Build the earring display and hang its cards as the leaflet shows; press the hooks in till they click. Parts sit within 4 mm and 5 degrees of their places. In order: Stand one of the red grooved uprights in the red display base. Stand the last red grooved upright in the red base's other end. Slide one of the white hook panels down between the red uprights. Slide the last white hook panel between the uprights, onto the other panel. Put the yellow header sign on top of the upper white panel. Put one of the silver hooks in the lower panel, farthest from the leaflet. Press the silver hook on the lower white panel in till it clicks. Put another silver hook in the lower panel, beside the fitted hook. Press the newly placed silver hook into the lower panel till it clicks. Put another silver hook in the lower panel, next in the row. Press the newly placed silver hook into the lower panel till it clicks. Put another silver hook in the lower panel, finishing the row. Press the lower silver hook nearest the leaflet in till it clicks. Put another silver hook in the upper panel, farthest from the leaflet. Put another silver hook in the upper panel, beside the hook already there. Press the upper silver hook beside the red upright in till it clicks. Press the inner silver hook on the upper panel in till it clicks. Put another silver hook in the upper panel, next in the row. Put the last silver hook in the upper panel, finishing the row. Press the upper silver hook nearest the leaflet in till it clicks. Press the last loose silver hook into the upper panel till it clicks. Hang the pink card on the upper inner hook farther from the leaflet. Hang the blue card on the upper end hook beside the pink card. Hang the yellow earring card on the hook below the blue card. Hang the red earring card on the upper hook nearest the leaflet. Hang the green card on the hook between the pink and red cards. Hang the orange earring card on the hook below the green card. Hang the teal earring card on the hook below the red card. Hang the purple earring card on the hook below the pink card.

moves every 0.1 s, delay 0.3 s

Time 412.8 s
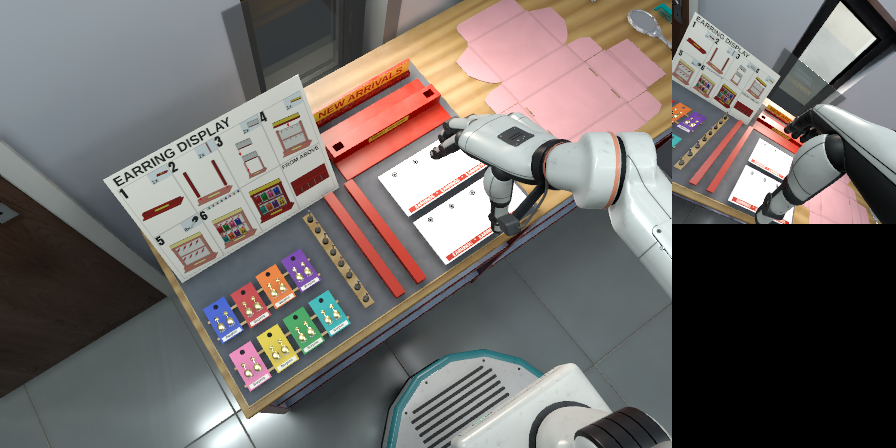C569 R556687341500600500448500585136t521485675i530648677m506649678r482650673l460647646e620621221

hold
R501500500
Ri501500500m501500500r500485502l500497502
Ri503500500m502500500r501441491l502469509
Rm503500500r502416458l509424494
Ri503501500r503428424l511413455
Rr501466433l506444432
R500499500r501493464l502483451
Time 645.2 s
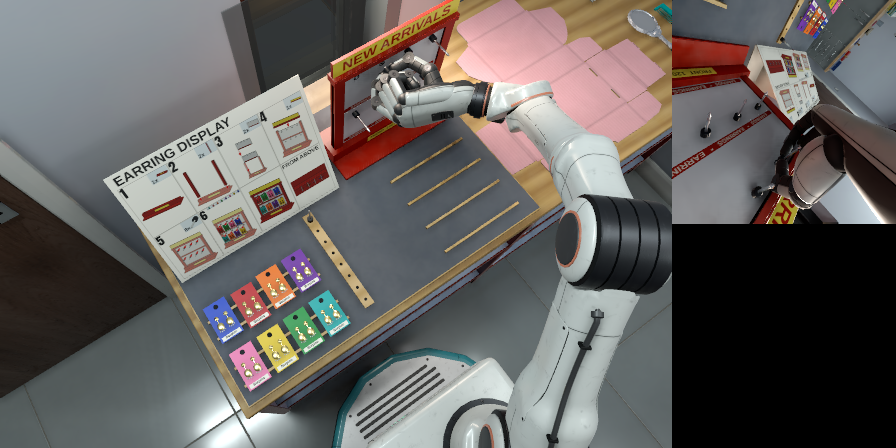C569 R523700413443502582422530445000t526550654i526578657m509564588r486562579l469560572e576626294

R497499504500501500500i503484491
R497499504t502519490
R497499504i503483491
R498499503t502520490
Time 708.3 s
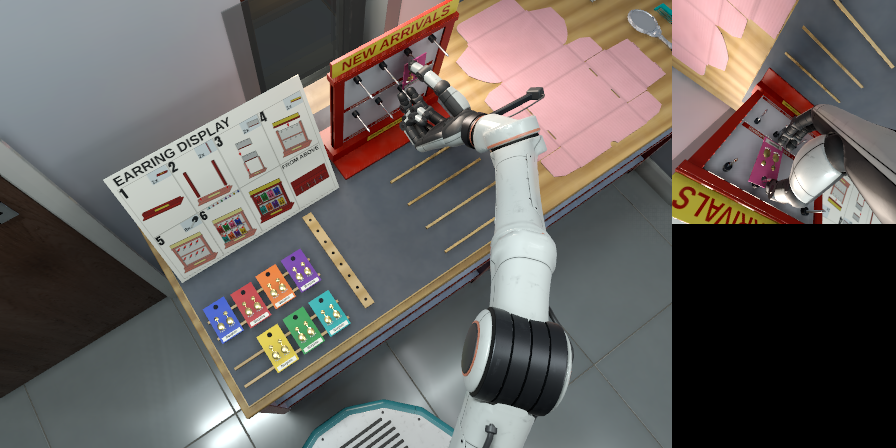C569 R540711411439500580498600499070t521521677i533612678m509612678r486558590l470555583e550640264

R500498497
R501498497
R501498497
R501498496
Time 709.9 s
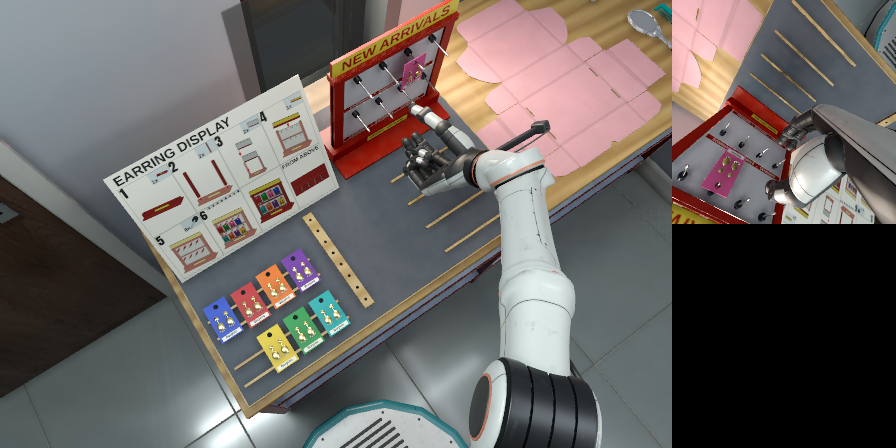C569 R537715381441522578511598482070t521521677i534612678m509612678r486557594l470555585e544621245

R459508462486500491500
R458508464486500490500
R458508465487499490500
R457509465487499491500
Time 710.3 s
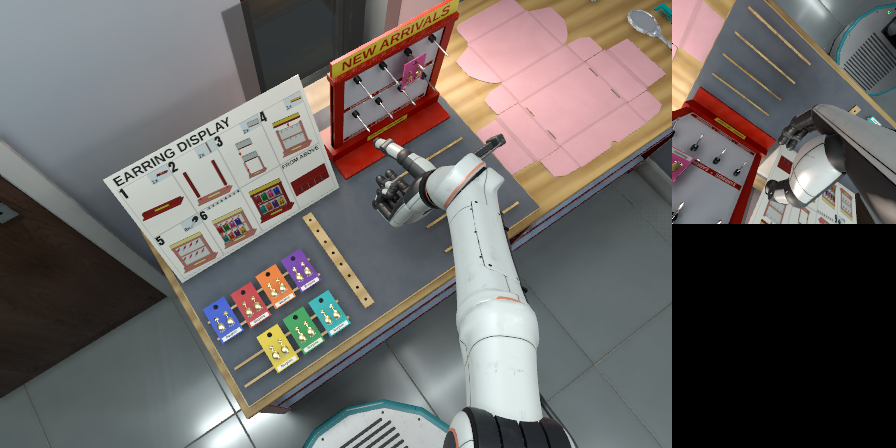C569 R520720364446544572524590463070t521521677i533612678m509612678r486557594l470555585e535614236

R457509466487500491500
R457509466486500491500
R457509466486500491500
R457510467487500491500
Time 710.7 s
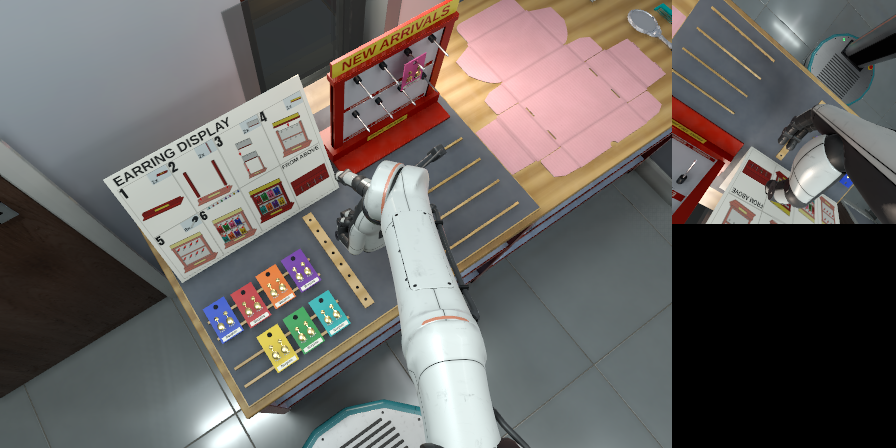C569 R503725349454564562536577448070t521521677i533612678m509612678r486557594l470555585e528612232

R456511467487500491500
R456512467487500491500
R456511468487500491500
R455512468487499491500
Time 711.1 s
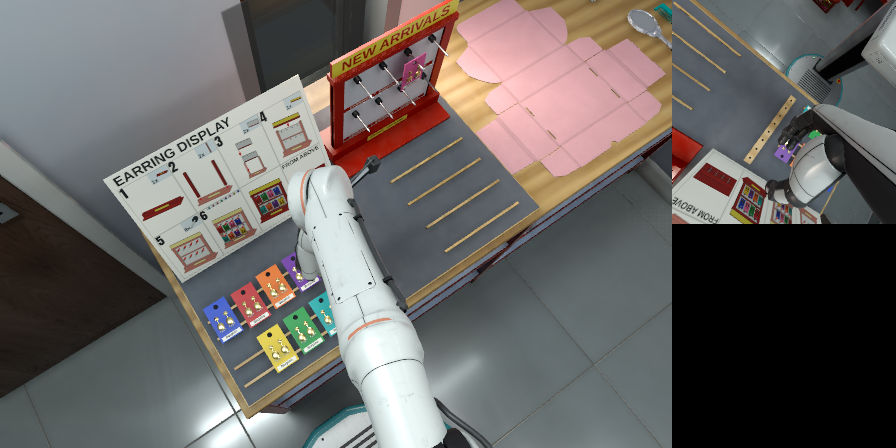C569 R485731333465580548546560434070t521521677i533612678m509612678r486557594l470555585e519614234

R456513468487499492500
R457514469487500492500
R457515469487500491500
R457516469488500491500
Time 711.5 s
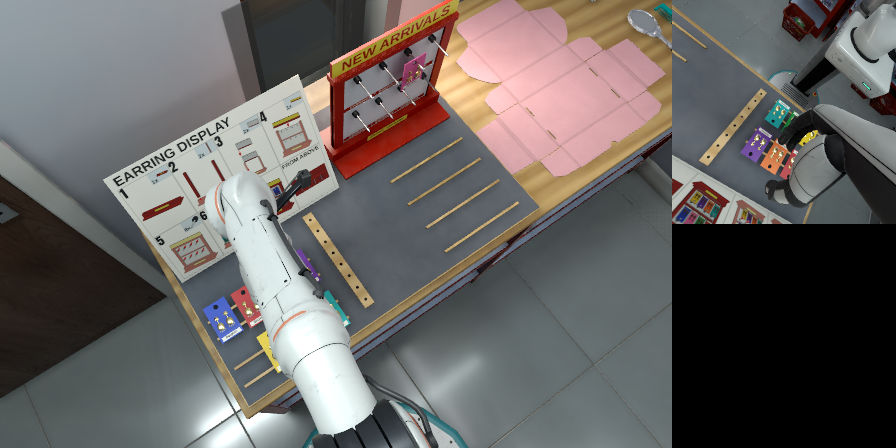C569 R467736318477592532553539425070t521521677i533612678m509612678r486557594l470555585e507621239

R459517471488500492500
R464517475489500494500
R471517480491500495500
R478515484493500496500
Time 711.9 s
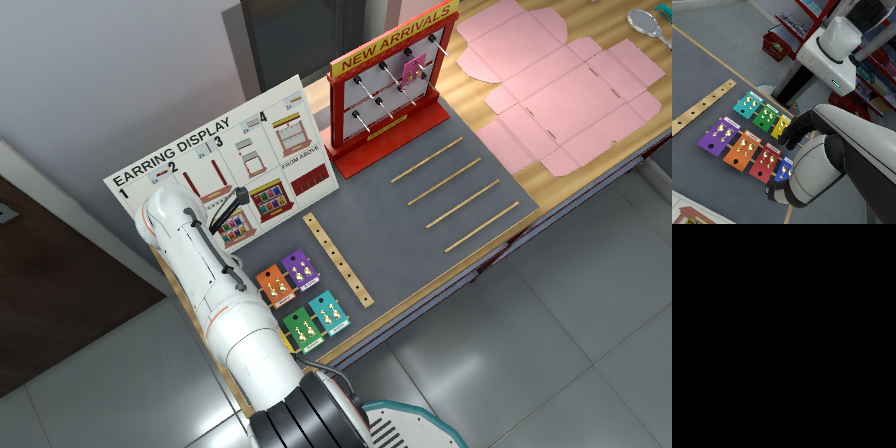C569 R449744304491599514557517419070t521521677i533612678m509612678r486557594l470555585e491633246

R484513488494500497500
R490510492496500498500
R495507496498500499500
R498503498499500500500
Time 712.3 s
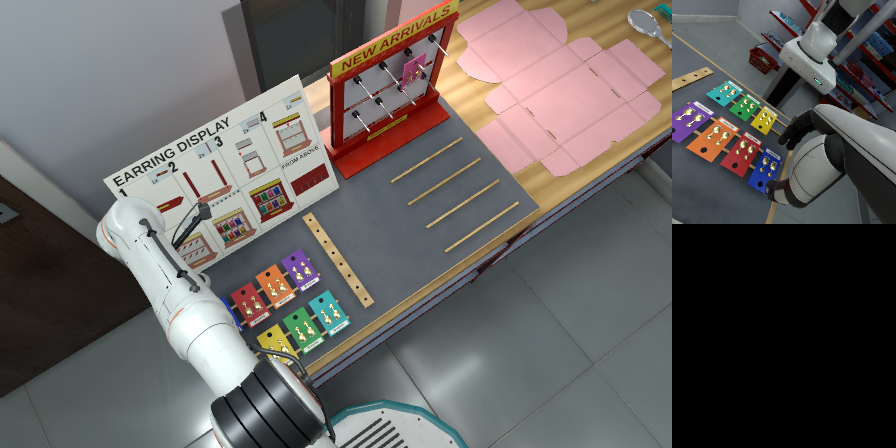C569 R439750296498600502557503418070t521521677i533612678m509612678r486557594l470555585e482645250

hold
hold
hold
hold
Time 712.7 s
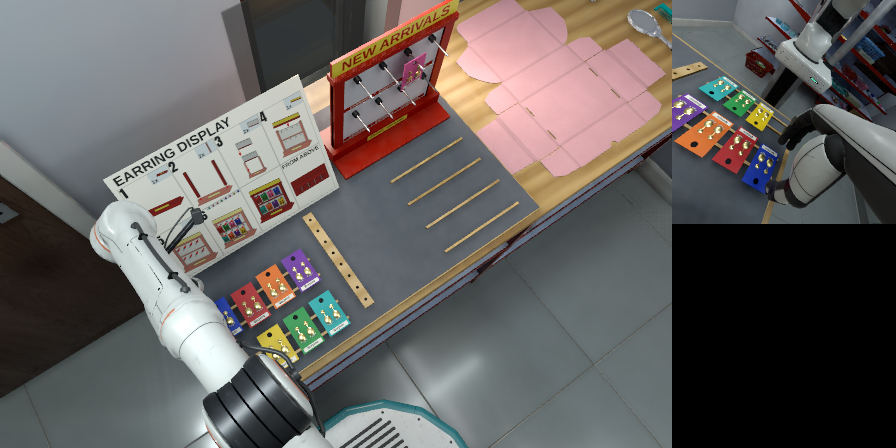C569 R437753295500600500557500418070t521521677i533612678m509612678r486557594l470555585e480648251

hold
R503500500
hold
R502499500
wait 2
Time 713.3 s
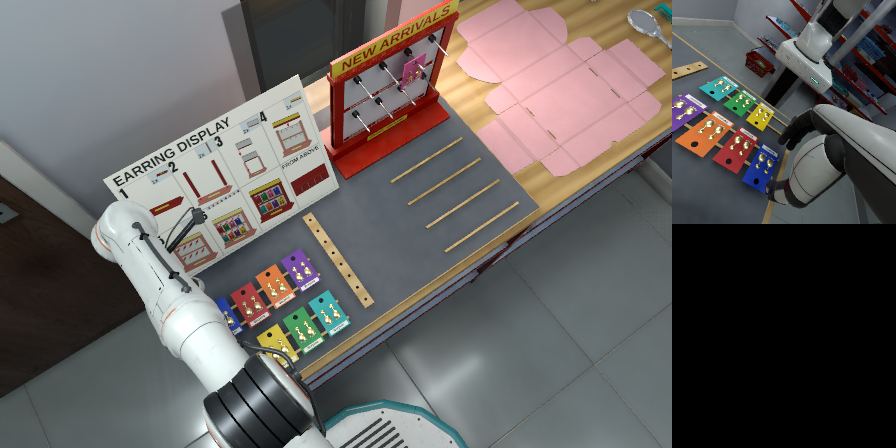C569 R438753295500600500557500418070t521521677i533612678m509612678r486557594l470555585e480648251

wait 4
R502505500
R502511500
R501517500
R501518500
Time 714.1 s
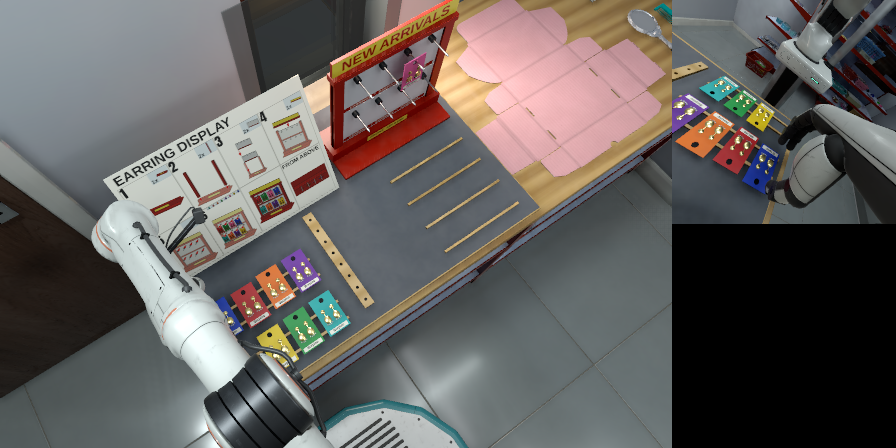C569 R438754295500600500557500418070t521521677i533612678m509612678r486557594l470555585e480648251

R501513500
R501506499
hold
R501500500
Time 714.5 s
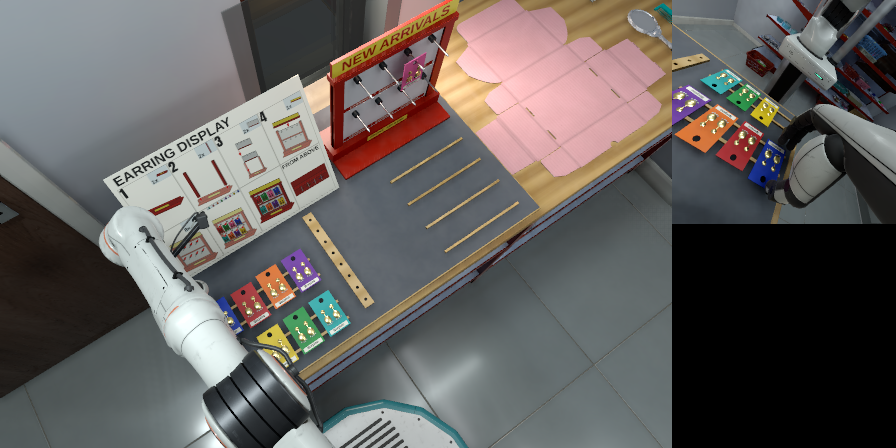C569 R438761295500600500557500418070t521521677i533612678m509612678r486557594l470555585e478652253

R501500500
hold
Rt500503500
Rt500505500
hold
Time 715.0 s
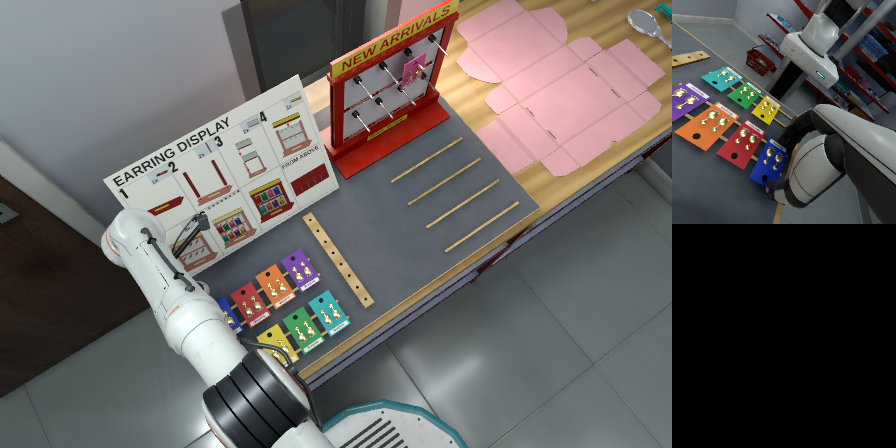C569 R438761296500600500557500418069t521522677i534612678m509613678r486557594l470555585e478652253

Rt500505500
Ri500497500m499497500r500500499l500500499
Rt500506499r500501497l500501497
Rt501506499i500496499m500496499r500500496l501500496
Rt501507499r500500496l501501496
Rt501508499i500498500m500496499r500500496l501501496
Rt501509499i500498500m500495499r500500496
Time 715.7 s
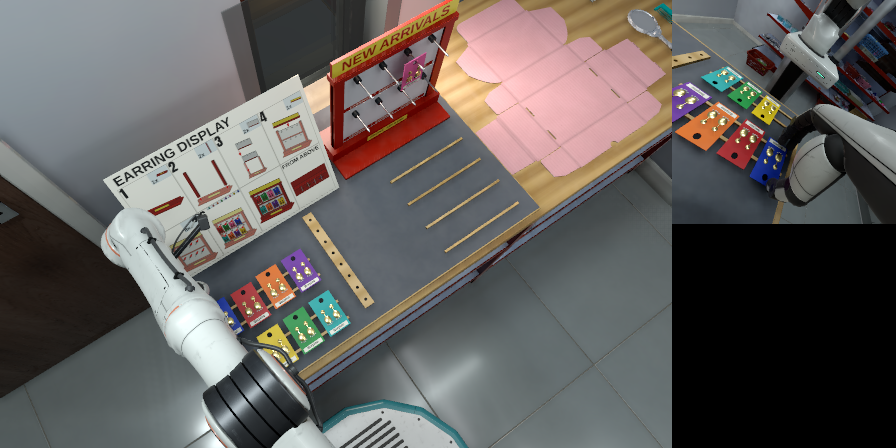C569 R438761296500600500557500418065t521524677i534610678m509612678r486557592l470556583e478652253

Rt501510499r500501496l500501497
Ri500497500m500494499r500501496l500501497
Rt501512499l500501497
Ri499496500m500493499r500501497l500501497
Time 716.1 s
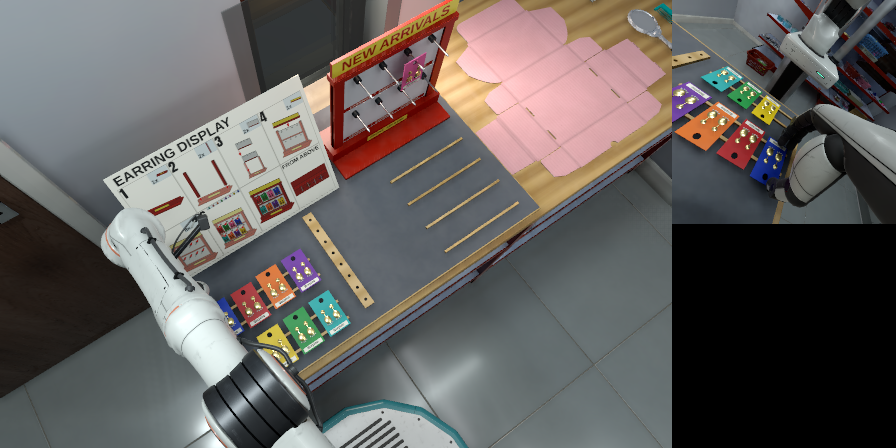C569 R438761296500600500557500418064t521525676i534609678m509612678r486557587l470557578e478652253

Rt501513498r500501497
Rt501513498l500501498
Rr499502498l500501498
hold
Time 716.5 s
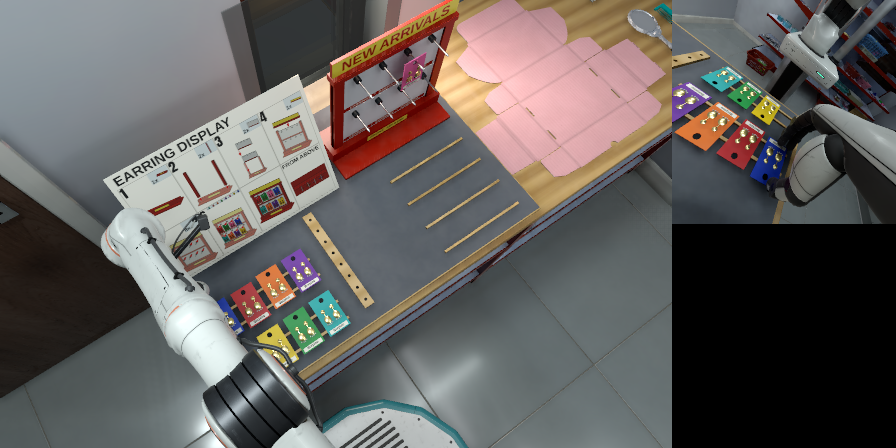C569 R438761296500600500557500418064t521525677i534608678m509612678r486558583l469558575e478652253

hold
R501498499r500502499
R502495500
R504487502501500501500
R508478505503500502500
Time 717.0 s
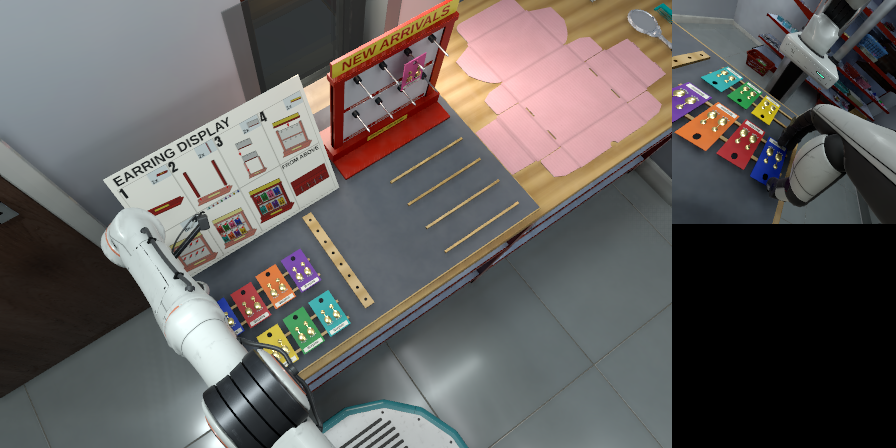C569 R438761295500600500557500418064t521525677i533609678m509612678r486560580l469559572e478652253

R517471510506500504500
R525469516508500506500
R533470523510500507500
R537474527511500507500
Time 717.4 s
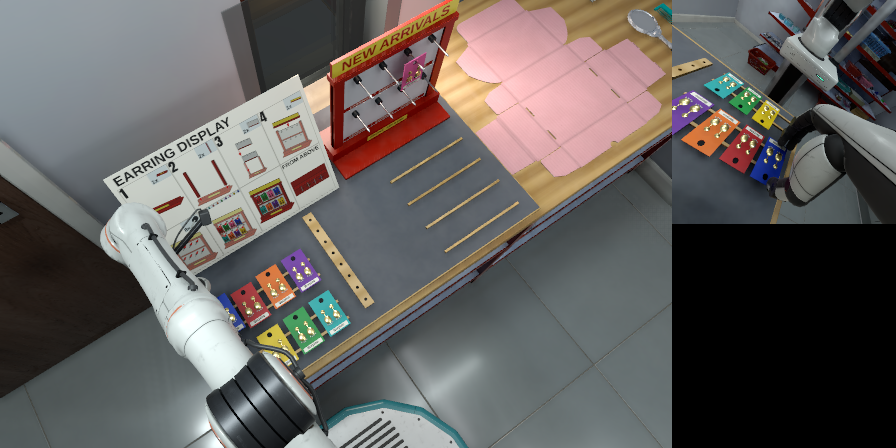C569 R441753298496600505557506418064t521525677i533609678m509613678r486561580l469559572e483643250

R540479528511500507500
R541482529511501507500
R542483530511501507500
R541484531511500506500
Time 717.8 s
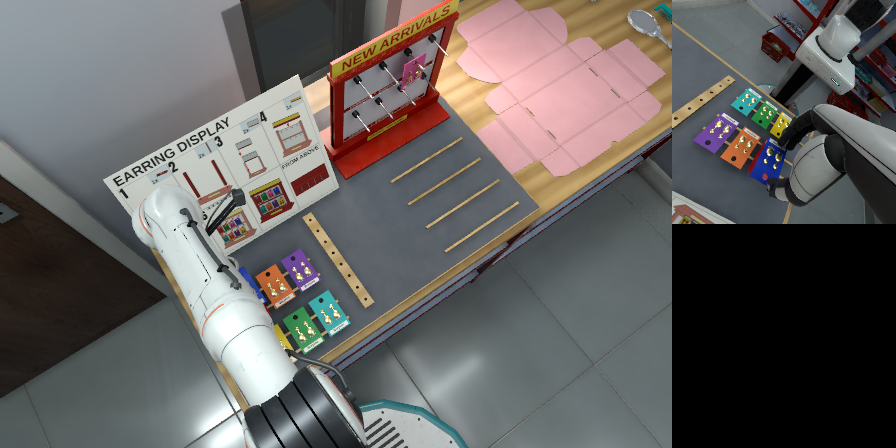C569 R456742311485597521555526421064t521525677i533609678m509613678r486561580l469559572e497628244

R542485531511500506500
R542486531511500507500
R542487531512500507500
R541488531512500507500
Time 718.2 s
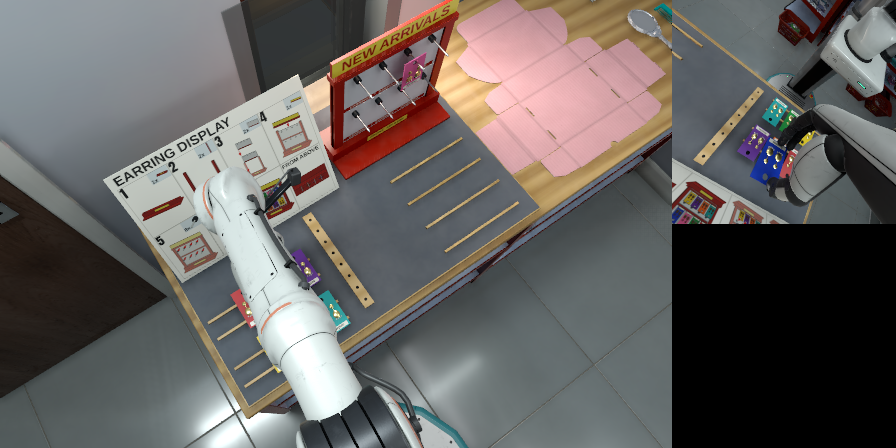C569 R473735326474590536551544426064t521525677i533609678m509613678r486561580l469559572e510620240

R542488531512500507500
R541489531511501507500
R542489532511501507500
R541489533512500507500
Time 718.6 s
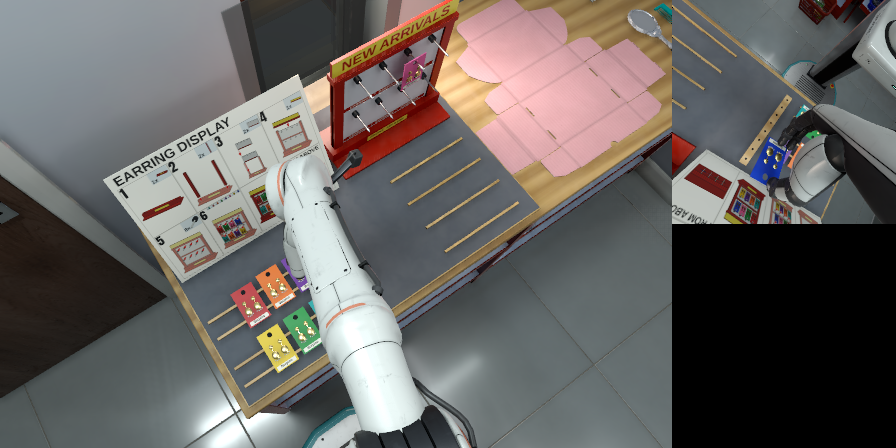C569 R490729341464578551545562436064t521525677i533609678m509613678r486561580l469559572e520615236

R541490533512500507500
R541491532512501507500
R540491533512501507500
R540490533512500508500
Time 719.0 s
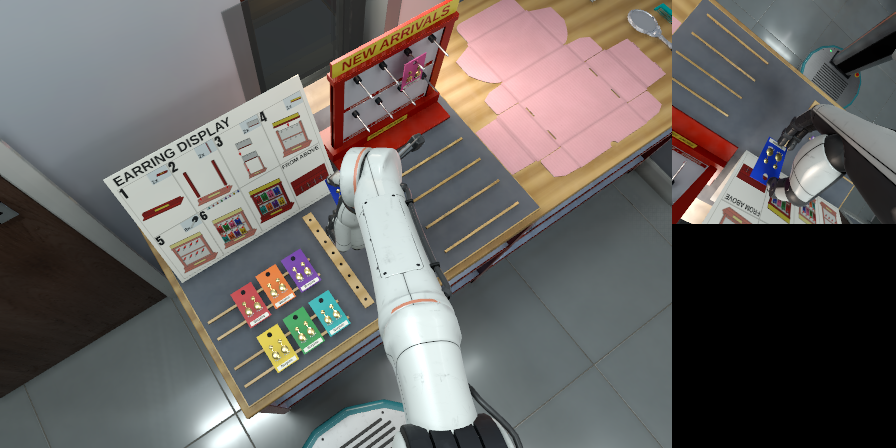C569 R508724356456564563537577447064t521525677i533609678m509613678r486561580l469559572e528615237

R540491534512500508500
R540492534512500507500
R539492534512501507500
R539492536513501508500
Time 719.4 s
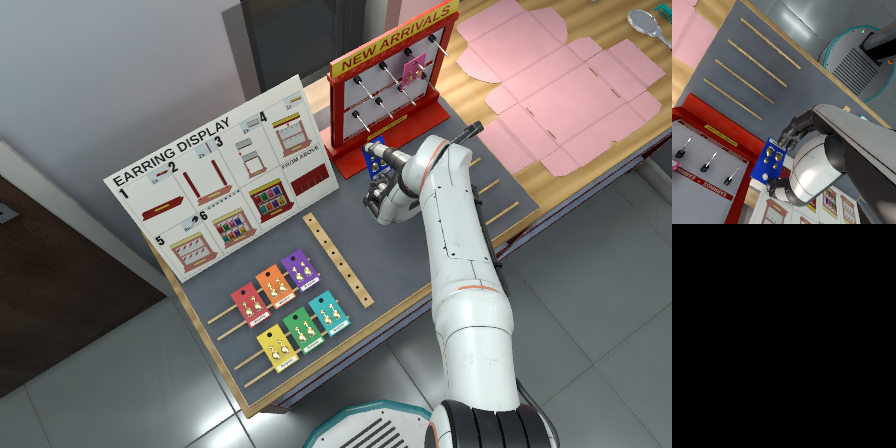C569 R525719372450547573527588461064t521525677i533609678m509613678r486561580l469559572e536618242

R538492536513500508500
R536493536512500508500
R533493536511500507500
R529493535511501507500
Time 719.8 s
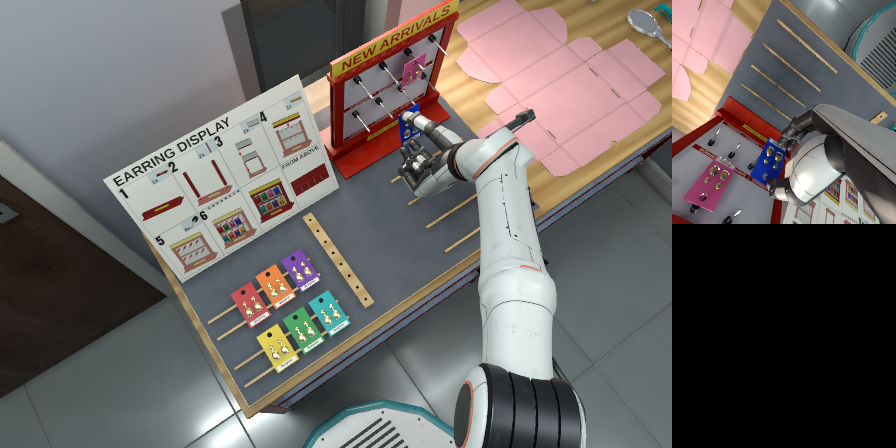C569 R542715388445528579516596477064t521525677i533609678m509613678r486561580l469559572e545624250

R523494531510501506500
R516496526509500505500
R510496522507500504500
R505497517505501504500
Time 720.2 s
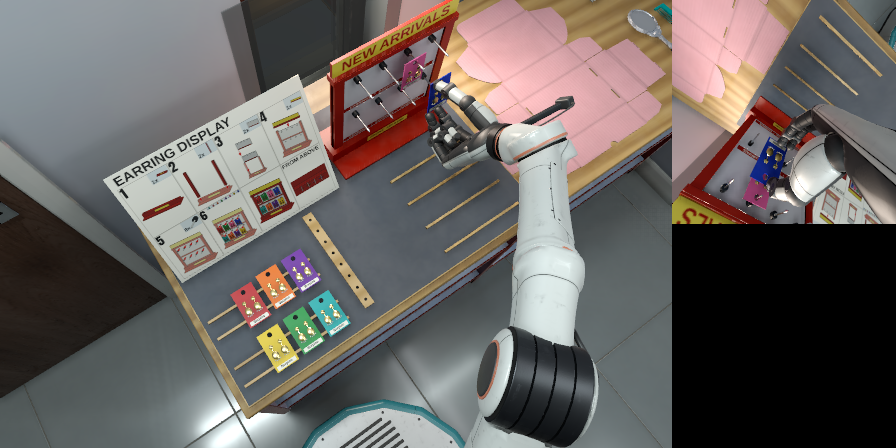C569 R555712404444511582506599492064t521525677i533609678m509613678r486561580l469559572e554635259

R501498511
R499499506502500501500
hold
hold
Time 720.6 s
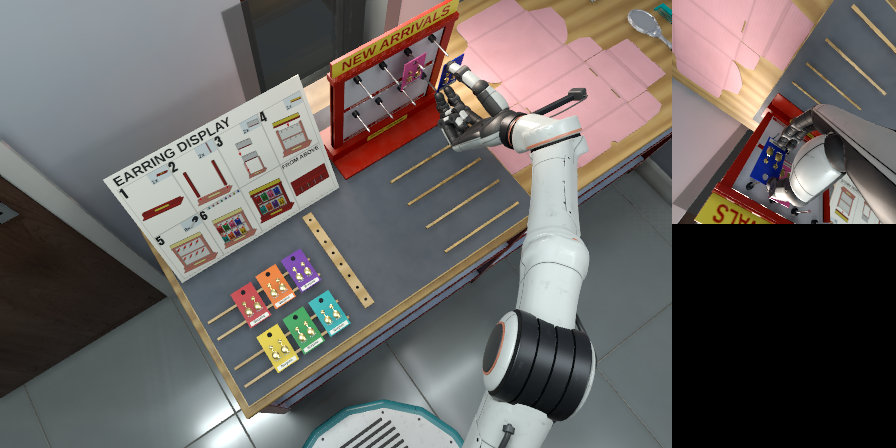C569 R559711412444502583501600499064t521525677i533609678m509613678r486561580l469559572e557643264

hold
hold
hold
hold
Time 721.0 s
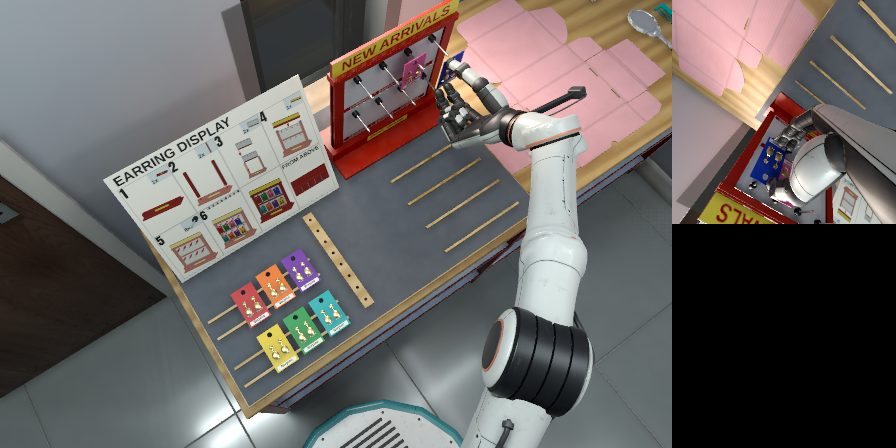C569 R559710413443501582501600500064t521525677i533609678m509613678r486561580l469559572e557643265

hold
R499498498
R498498497
hold
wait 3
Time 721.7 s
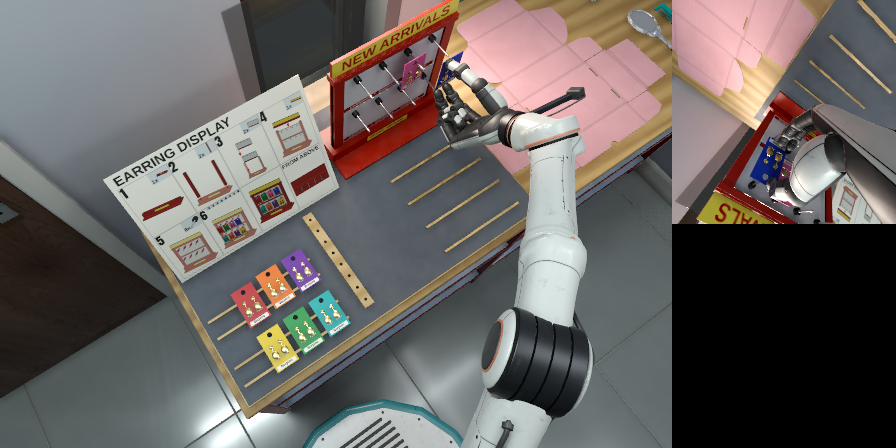C569 R558710412443501582501600500064t521525677i533609678m509613678r486561580l469559572e557643264

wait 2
R499498499
R498498500501499501500
R497498501501498502500
R497498502501498502500
R496498504
R494498506500499500500
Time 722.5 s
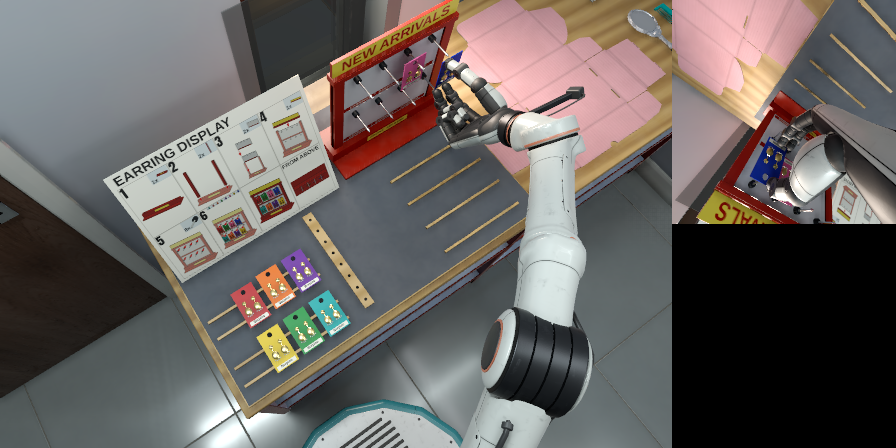C569 R558710413443500582500600500064t521525677i533609678m509613678r486561580l469559572e557644265

R493498508
R493499509
R493500508
R494500507
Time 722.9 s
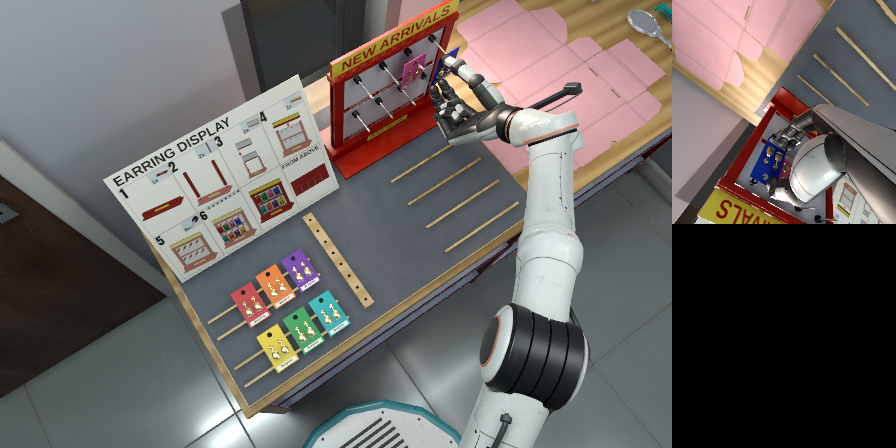C569 R556710415441499581499600501064t521525677i533609678m509613678r486561580l469559572e557647267

R496500504
R498500501
hold
hold
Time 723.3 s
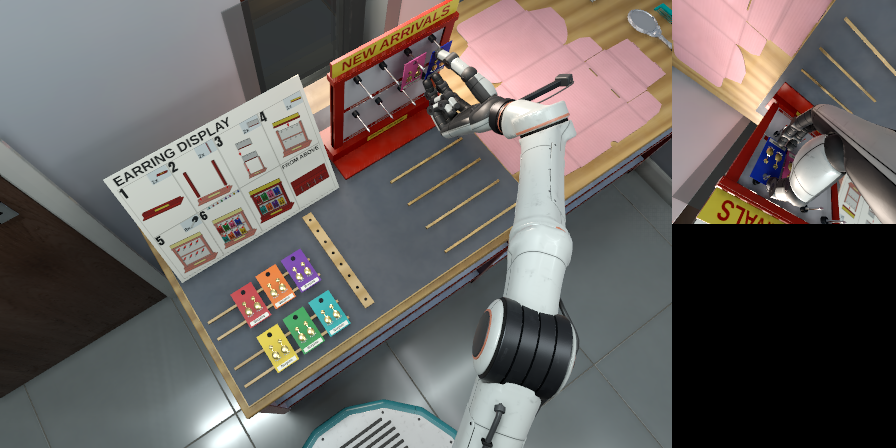C569 R553710419441499581499600500064t521525677i533609678m509613678r486561580l469559572e556650270

hold
Rt501511498r500499500l500500501
Rt501505499i500499500m500496499r500499502l502497503
Rt501498500i500502500m500499499r500498507l501498506
Rt500496500i501504500r500497508l501498507
Rt500495500r500498506l500499506
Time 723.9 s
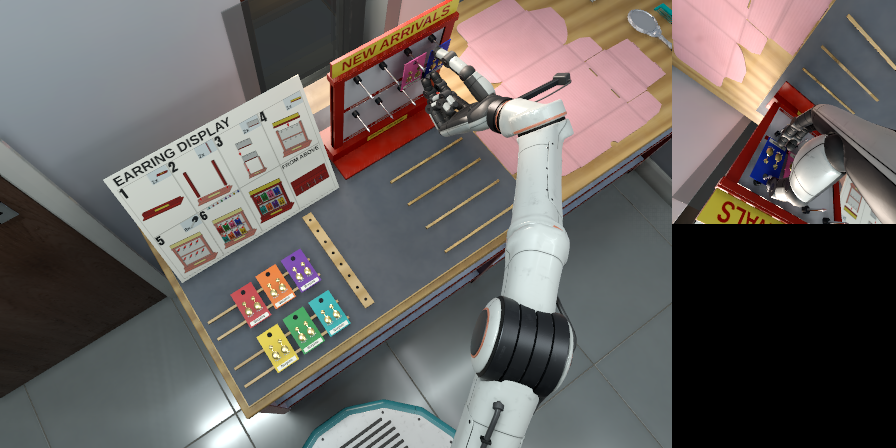C569 R553710420441499581499600501064t521525676i533609678m509612678r486561581l469558573e556650270

Rr500500503l500500502
Rt500499500m500501500r500500503l500500502
R501498498r500500503l501500502
hold
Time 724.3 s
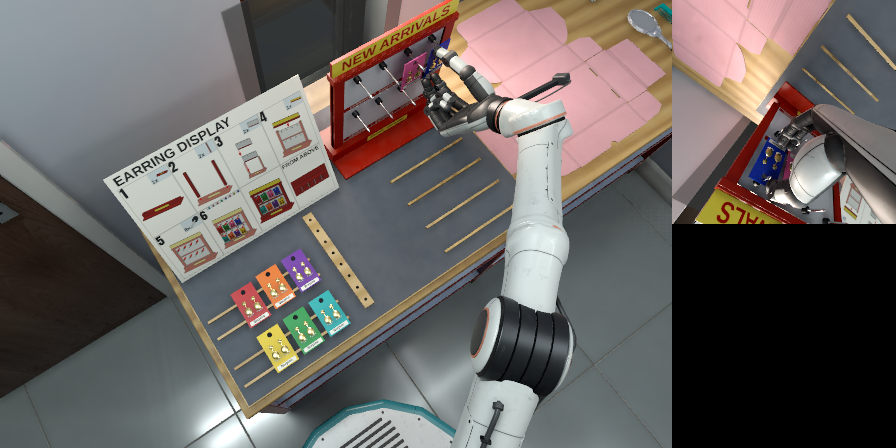C569 R553711420441499581499600501070t521520676i534612678m509612677r486558589l469556580e556650270

R501498497r500500503l501500502
R501499496r500499502l500500502
R502498495r500499502
R504498491l500499501
R508498486
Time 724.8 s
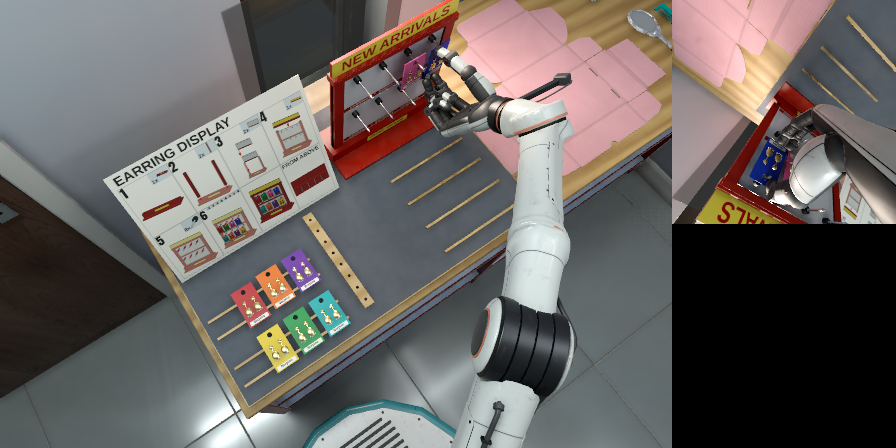C569 R553711419441499581499600501070t521521676i534612678m509612677r486558592l470556583e556650269

R510499478499500500500
R510499470497500498500
R505500463495500496500
R497502457492499494500
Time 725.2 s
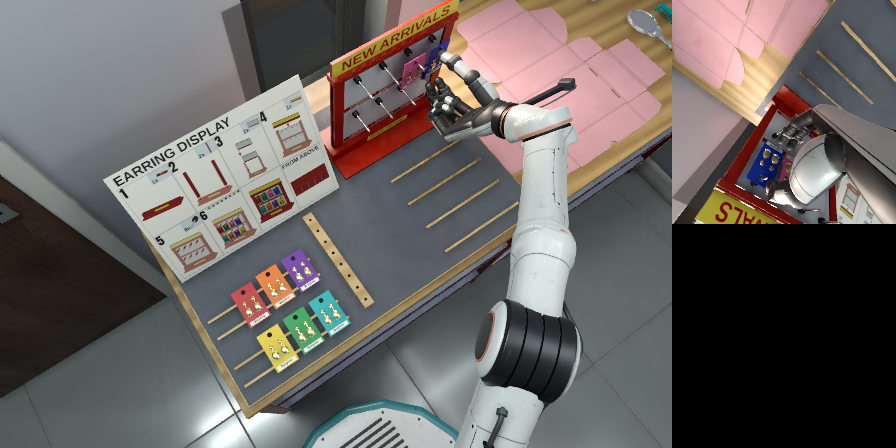C569 R556711415441499581499600500070t521521676i534612678m509612677r486557594l469555584e557645266

R488504453489499492500
R480504452488500492500
R474505453487500492500
R470507454487499491500
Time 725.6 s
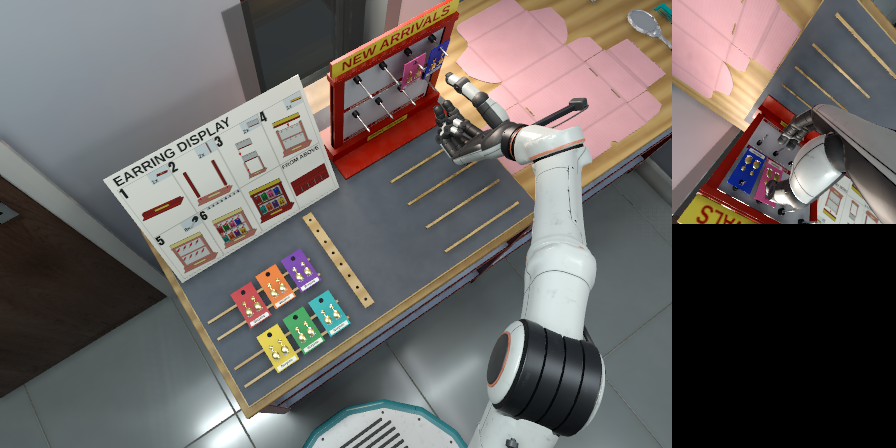C569 R557712398442510581506599491070t521521676i534612678m509612677r486557594l469555584e554631255

R469507456487499491500
R468507457487499491500
R467507458487499491500
R467507459487500492500
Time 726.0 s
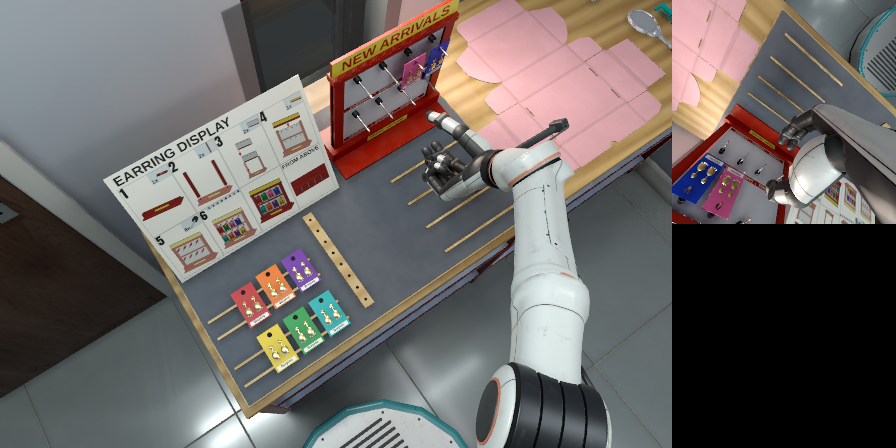C569 R547717378445531577518595474070t521521676i534612678m509612677r486557594l469555584e545619243

R466508459487500492500
R466508459487499491500
R465509459487499491500
R465509460487500491500
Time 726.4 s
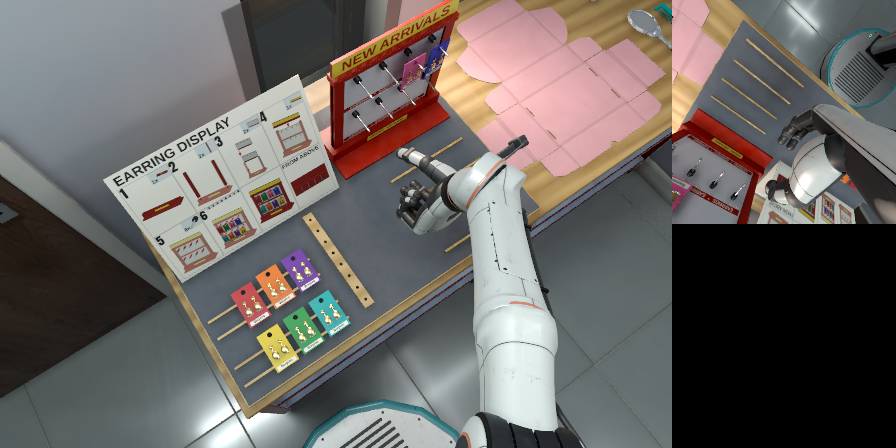C569 R533721359450551570529586458070t521521676i534612678m509612677r486557594l469555584e537613233

R464509461487500492500
R464510461487500492500
R465510461487500492500
R464510461487499491500
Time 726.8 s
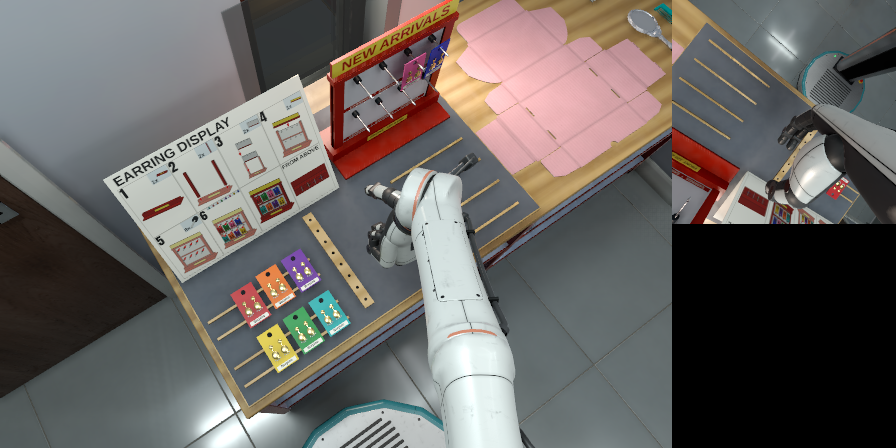C569 R519726341458570559540572443070t521521676i534612678m509612677r486557594l469555584e530611227

R464511461487499491500
R464512462487500492500
R463512462487500492500
R463513462487500492500
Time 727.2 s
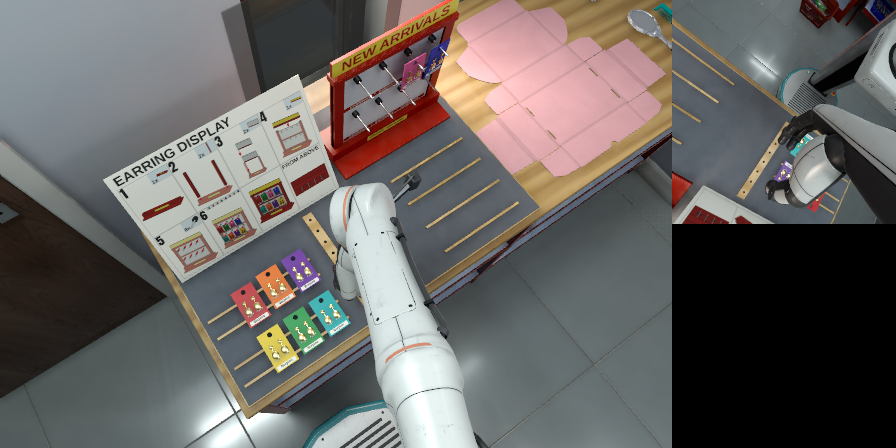C569 R504732323469584545548555432070t521521676i534612678m509612677r486557594l469555584e524611227

R463514462487500492500
R464515463487500492500
R465515465488500493500
R468516466488500493500
